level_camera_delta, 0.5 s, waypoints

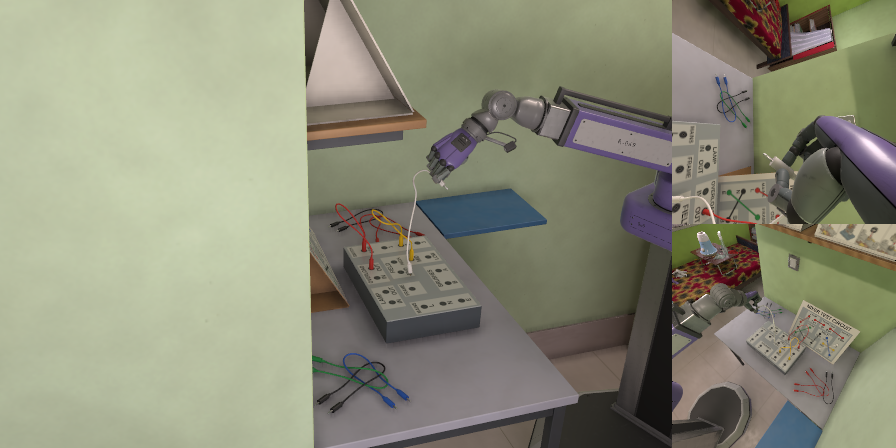R 234 751 1635, -44 85 29, -56 0 -83, 0, tips 19 38 104, 19 57 103, 7 33 70, -8 29 64, -18 31 57. Base. Camera 1928, 0 47 88, 100 0 0

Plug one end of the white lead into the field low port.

R493646620512453530500t502519487i504485489m500500500r500500499l501500501 B500500500
